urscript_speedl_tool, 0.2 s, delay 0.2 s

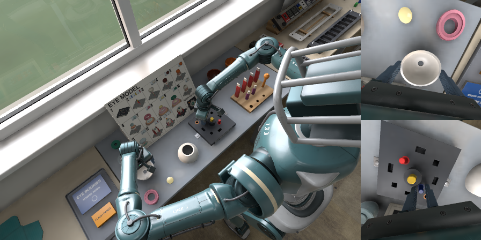R 36 927 557, 0 100 -1, -33 -1 -94, 22. L -249 921 314, -1 100 -1, -75 -1 -66, 95. Base. Camera 970, -8 85 52, 100 9 0

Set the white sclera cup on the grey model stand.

speedl(in_tool([0.000, -0.004, -0.056, 0.00, 0.00, 0.00]), a=5) # right
rq_move(205) # right
speedl(in_tool([-0.001, -0.008, -0.063, 0.00, 0.00, 0.00]), a=5) # left
rq_move(56) # left
set_base([0.000, 0.000, 0.00])
